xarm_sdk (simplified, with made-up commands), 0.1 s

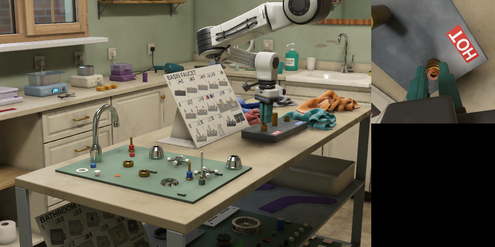R 494 -431 80, 0 -1 -100, -68 74 -1, 17. Base. Camera 234 1588 529, 27 -94 -23, -96 -28 0
arm.set_servo_cartesian([493.5, -431.0, 80.4, -179.6, -0.2, -137.5])
arm.set_gripper_position(155)
base.move(0.0, 0.0, 0.0)

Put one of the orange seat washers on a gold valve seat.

arm.set_servo_cartesian([494.1, -430.2, 79.4, -179.6, -0.2, -137.4])
arm.set_gripper_position(123)
base.move(0.1, -0.1, 0.0)
